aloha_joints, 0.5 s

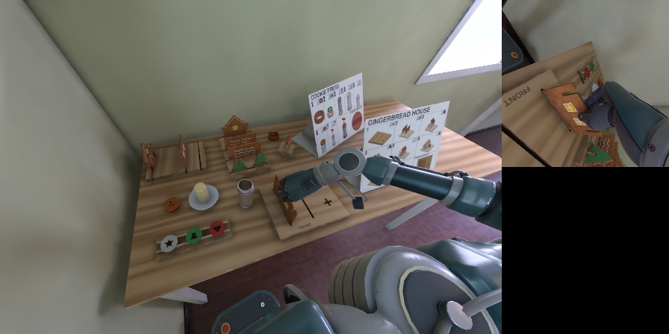R joints 95 108 -113 129 117 -45 -100, 338 -281 110, 46 5 -88, -6 100 3, 0, tips 16 41 124, 19 57 126, 3 55 126, -10 40 66, -21 39 59. Torso joints 741. Base. Head -26 49. Camera 121 -40 600, 59 -29 -75, -44 -90 0
[1.651, 1.883, -1.974, 2.256, 2.037, -0.789, -1.750, 0.00, 0.016, 0.041, 0.124, 0.019, 0.057, 0.126, 0.003, 0.055, 0.126, -0.010, 0.040, 0.066, -0.021, 0.039, 0.059, 0.741, 0.000, 0.000, 0.000, -0.458, 0.850]

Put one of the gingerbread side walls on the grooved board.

[1.643, 1.880, -1.988, 2.257, 2.030, -0.770, -1.758, 0.00, 0.020, 0.062, 0.115, 0.019, 0.043, 0.120, 0.004, 0.051, 0.124, -0.010, 0.041, 0.066, -0.021, 0.039, 0.059, 0.741, 0.000, 0.000, 0.000, -0.457, 0.850]
